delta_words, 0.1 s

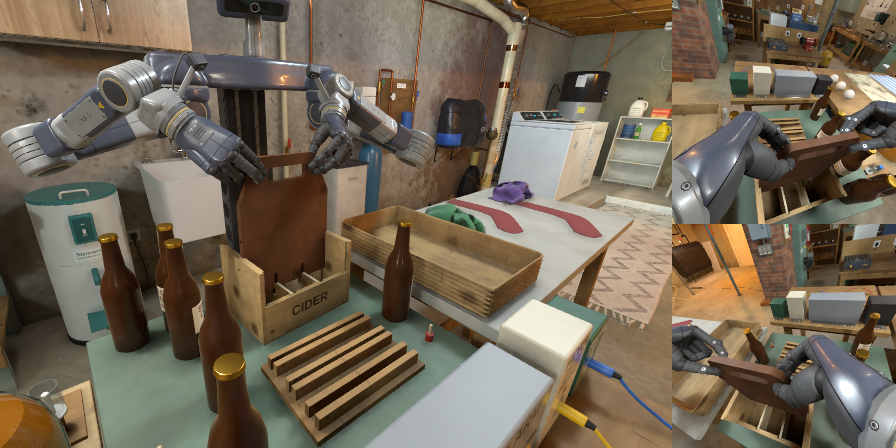R -144 140 608, 48 70 52, 68 8 -73, 7, tips 15 32 125, 24 54 126, 6 55 125, -10 43 56, -22 42 51. L -46 140 701, -55 71 -44, -68 -8 72, 7, tips 15 -34 125, 23 -55 125, 5 -56 125, -10 -43 56, -22 -42 51. Base. Camera 463, 1 36 93, 100 -3 0

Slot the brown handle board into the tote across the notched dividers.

R down 34 away 1 tipaway 0 close 7t505520493i497487495m500494497r500500500l500500500 L down 34 tipaway 0 close 7t505480493i499507497m501511495r500500500l501501501 B500500500
